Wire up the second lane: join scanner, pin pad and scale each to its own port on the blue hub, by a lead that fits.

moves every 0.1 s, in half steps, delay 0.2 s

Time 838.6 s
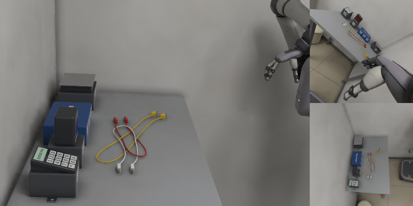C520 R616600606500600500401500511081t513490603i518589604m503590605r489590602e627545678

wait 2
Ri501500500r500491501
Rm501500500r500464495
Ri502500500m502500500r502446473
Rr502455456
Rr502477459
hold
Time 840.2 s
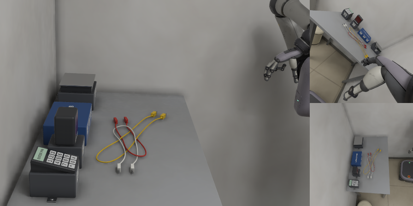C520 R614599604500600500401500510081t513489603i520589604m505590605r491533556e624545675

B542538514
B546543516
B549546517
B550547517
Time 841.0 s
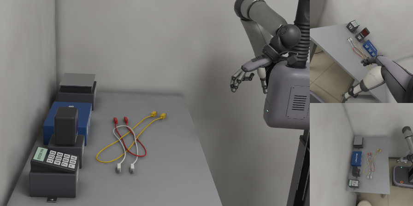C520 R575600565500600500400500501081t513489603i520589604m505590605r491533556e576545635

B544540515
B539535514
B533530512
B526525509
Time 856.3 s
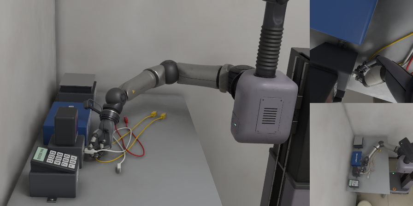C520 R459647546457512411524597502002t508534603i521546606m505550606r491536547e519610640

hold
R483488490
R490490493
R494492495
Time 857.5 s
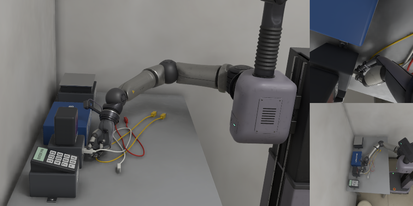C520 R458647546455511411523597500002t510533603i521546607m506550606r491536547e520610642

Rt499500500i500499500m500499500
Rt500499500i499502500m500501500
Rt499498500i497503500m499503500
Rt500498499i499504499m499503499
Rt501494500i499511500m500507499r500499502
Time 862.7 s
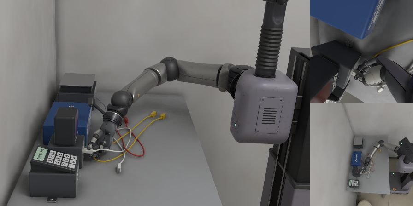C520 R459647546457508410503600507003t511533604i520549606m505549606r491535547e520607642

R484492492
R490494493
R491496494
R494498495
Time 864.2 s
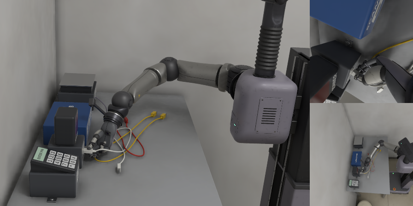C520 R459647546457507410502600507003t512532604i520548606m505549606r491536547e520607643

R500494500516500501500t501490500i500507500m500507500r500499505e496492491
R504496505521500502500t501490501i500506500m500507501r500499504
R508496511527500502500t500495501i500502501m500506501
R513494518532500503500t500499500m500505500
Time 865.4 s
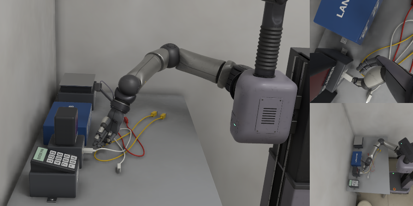C520 R464643554456546423499586551020t513523604i520555605m505556605r491534556e519593639

hold
R504490495505490506500t500498500i500502500m500501500
R505484494510480513500
R507482492516472521500
R508484491516468525500m500501500
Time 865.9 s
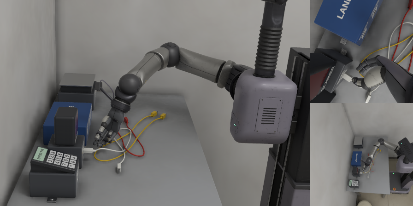C520 R464642554457548423497584554021t513523604i520556605m505556605r491534556e519592638

R509488488518464527500
R509492488518464527500
R509492488519464526500
R512494489519464526500
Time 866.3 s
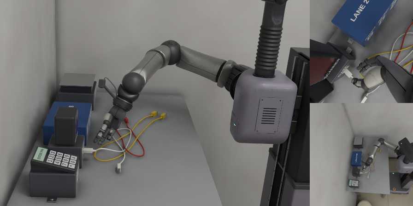C520 R466640552465550420476577559023t513522604i520557605m505557605r491534556e520590638

R512494489519464526500
R512494489519462526500
R512494489519462526500
R512494486519464526500
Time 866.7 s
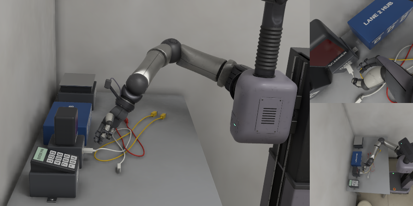C520 R467639550474554420453565559023t513522604i520557605m505557605r491534556e520588638

R514496485519464526500
R514496485519464526500
R515494486519464526500
R515494486520464523500
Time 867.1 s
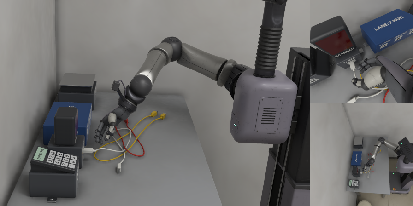C520 R469639549482559422434552554023t513522604i520557605m505557605r491534556e521587638

R515494486520464523500
R516496485520462523500e502496499
R516496485521462524500
R518496484521462524500
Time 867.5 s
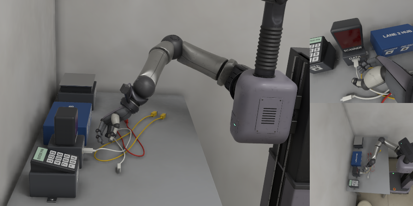C520 R472638547489566426418536544023t513522604i520557605m505557605r491534556e521585638

R518496484518462524500
R520496483520462523500
R520496483520462523500
R520496483520462523500
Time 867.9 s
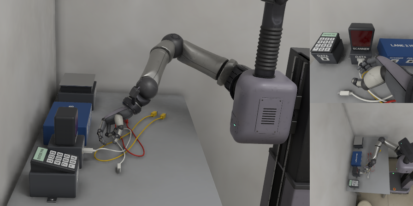C520 R474638545496573432406520528023t513522604i520557605m505557605r491534556e521583637

R521500484520462523500
R519502486520462523500
R518508487517466520500
R516512488515472516500
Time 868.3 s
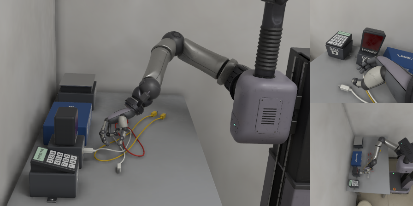C520 R478638542500581442400503505023t513522604i520557605m505557605r491534556e522581636

R511512492508482511500
R506506495505490506500
hold
hold
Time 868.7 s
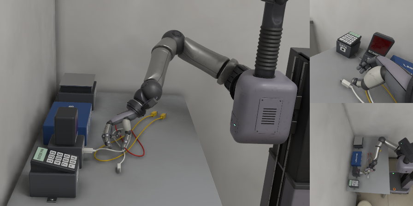C520 R480640541501586448401495490023t513522604i520557605m505557605r491534556e522580635

hold
R508520484500504500500
R514542469500508500500e477534470
R516560465
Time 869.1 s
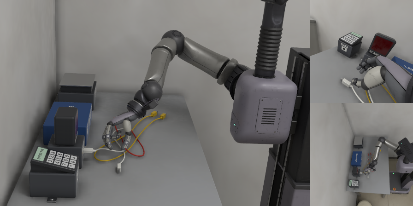C520 R480640541501586449401494489023t513522604i520557605m505557605r491534556e522580635

R512562473
R508554487
R505544494
R503526498
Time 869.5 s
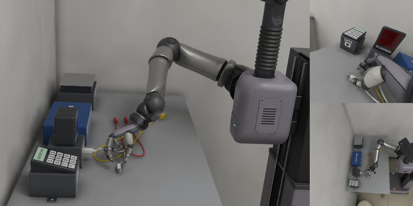C520 R482649536499586449400494492023t513522604i520557605m505557605r491534556e518586630

R502514499
hold
hold
hold
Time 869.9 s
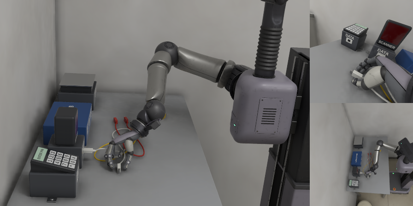C520 R482654536499586448400494492023t513522604i520557605m505557605r491534556e517589629

Rt500505500i500495500m500496500
hold
Ri500495500
Rt500504500i500495500m500496500
Rt500503500i500495500m500496500
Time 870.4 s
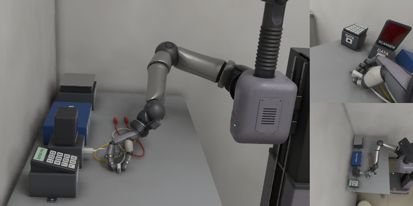C520 R482654536499586448400494492016t513525604i520553605m505555605r491534556e517590629

Rt500503500i500495500m500496500
Rt500504500i500494500m500496500
Rt500499500i500499500m500496500
Rm500496500
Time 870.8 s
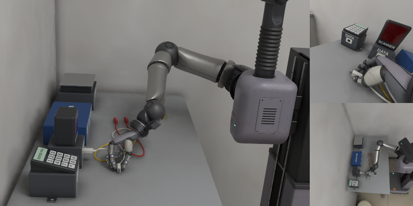C520 R482654536499586448400494492009t513528605i521548606m506551605r491534556e517589629

Ri499500499m500495500
hold
Rm499495500
Rt500504499i500498499m499499499
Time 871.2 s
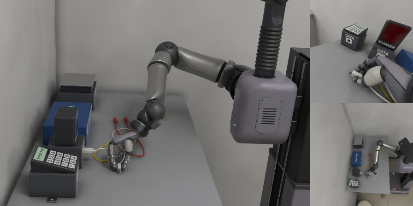C520 R482654536499586448400494492009t513527605i520548606m506548605r491534556e517589629

Rt501512496i499494498m499496497r500500498
Rt501519494i498491497m499493496
Rt502520493i498490497m499491496r500500497
hold
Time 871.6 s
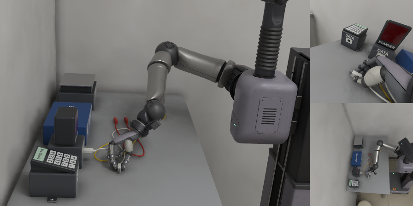C520 R482654536499586448400494492006t513529604i520547605m505547604r491534554e517590629

Rr500500498
Ri498491496r500500498
Rm500492496r500500498
hold
Rr500500498
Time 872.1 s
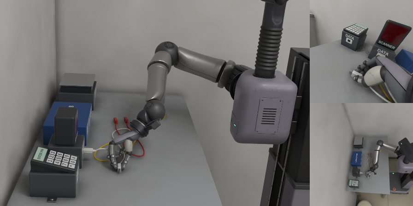C520 R482654536499586448400494492005t513529604i520546605m505546604r491534551e517589629

R504496499
R510474500499502498500
R520446503495506494500r500501498
R533420507489514486500t501513496i499494498m499495498e519460526
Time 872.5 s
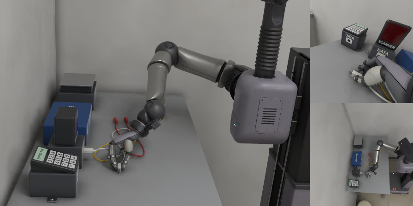C520 R483654536499586449400494492005t513529604i520546605m506546604r491534550e517589629

R548408514483520478500r500501498
R554410519478526471500
R555418523476528471500t501513495m500494497r500501499
R551430524474528469500
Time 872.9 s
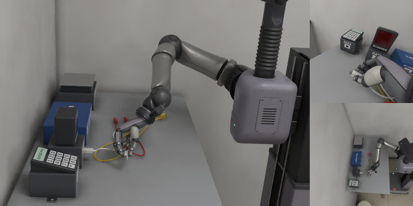C520 R489639537502581441400505503005t513529604i520547605m505547605r491535547e521582635

R546438528474528469500
R540448530476528468500
R534456532476530468500
R527464532474530469500
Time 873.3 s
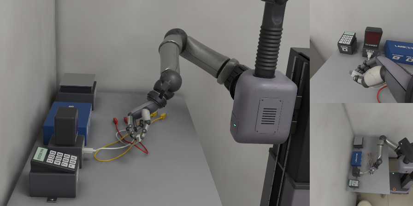C520 R496629541505572431403521515005t513529604i520547605m506547605r491536547e524579640

R521470534474530469500
R515476536474528469500
R509480536474528469500
R505486536474528469500
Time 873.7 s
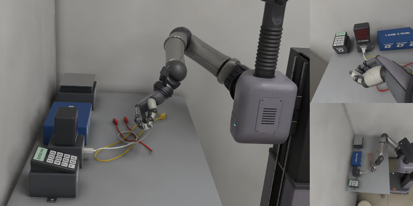C520 R501623547503559419414543528005t513529604i520547605m506547605r491536547e530580650

R499492538476530468500
R495500539476530468500e525532544
R487504540476530471500
R483508540476528471500
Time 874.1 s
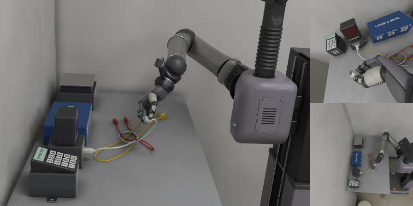C520 R501620554498546411429562533005t513529604i520547605m506547605r491536547e535583657

R476512541476528471500
R471518542474528469500
R467522543474530469500
R463526543474530469500
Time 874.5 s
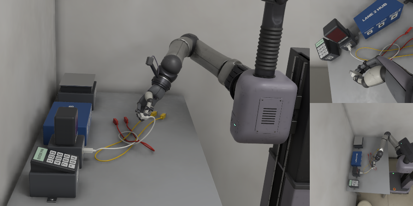C520 R497622561490533406446577533005t513529604i520547605m506547605r491536547e540589664

R458530544474530469500
R453536543473528470500
R448540544473528470500
R441544545474530472500
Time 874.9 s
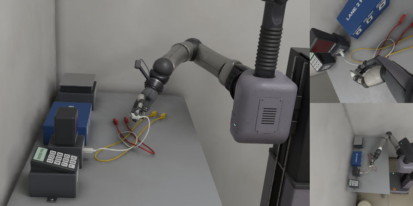C520 R490626568478521405466590528005t513529604i520547605m506547605r491536547e544594668

R438548544476530471500
R433554543474530469500t502514495m499492496
R427558543474528469500t503516494i499493497
R426560538476526471500t503518493i498492497m499491495
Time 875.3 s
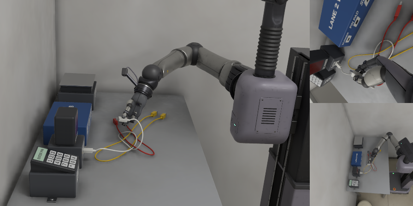C520 R479634576465511407486597517005t513529604i520547605m505547605r491536547e545599670

R430560533479524476500m499491495
R442552523485516484500
R458542514i499491496
R475526506
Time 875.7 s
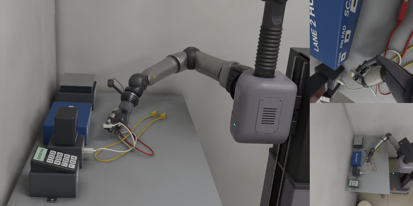C520 R468642581455506411501600506005t514529604i519547605m505546604r491536547e543602669

Rt501512496i499493498m500494498
Ri498494498
Ri498494498
Rm500494497
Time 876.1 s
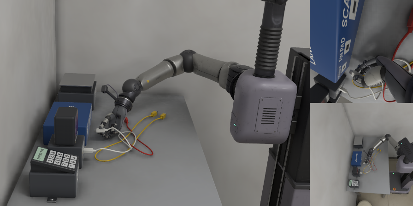C520 R464647583453505412503600504005t514529604i520547606m504546605r491536547e540605667

hold
R494498499505502504500
R482500499512506509500
R476500498514506512500
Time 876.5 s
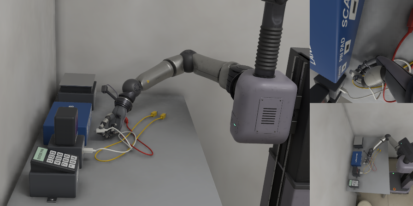C520 R464647583453505412503600504005t514529604i520547605m504546605r491536547e540605667

R482500496512504509500
Rt500513496
hold
hold
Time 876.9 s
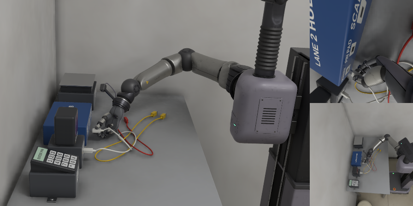C520 R461647583451508413498599510005t514529604i520547605m504546605r491536547e539603665

hold
R499500498497500500500
R494500499496498498500
R490500500496498498500
